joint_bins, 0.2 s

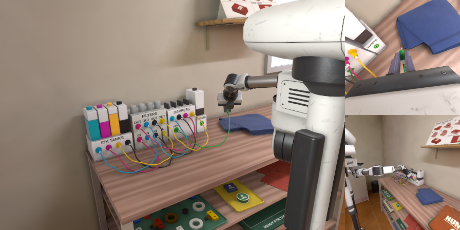R joints 73 104 -96 95 -115 61 66, 848 -313 157, 56 -37 -74, -54 -84 1, 13. Torso joints 619. Base. Camera -79 507 532, 84 -45 -31, -49 -87 -6

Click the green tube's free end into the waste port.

123 121 128 119 136 111 96 0 128 128 128 128
